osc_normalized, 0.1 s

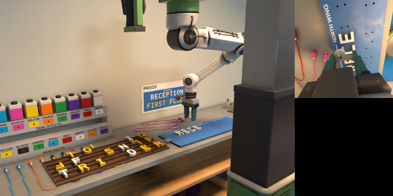R 528 -238 937, 0 0 -100, -100 -1 0, 49. Base. Camera -553 778 1406, 81 -54 -23, -56 -83 -2

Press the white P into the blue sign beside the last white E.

[-0.030, -0.141, -0.014, 0.000, 0.000, 0.000, 0.17, 0.000, 0.000, 0.000]
